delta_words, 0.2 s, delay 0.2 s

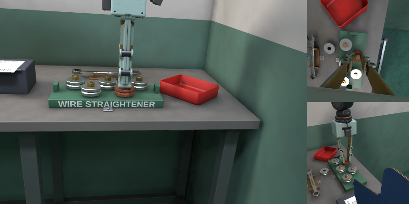R -60 230 738, 0 100 0, 12 0 -99, 27. Camera 307, 3 37 93, 100 -7 0

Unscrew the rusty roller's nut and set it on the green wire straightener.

R right 0 cw 39 close 1
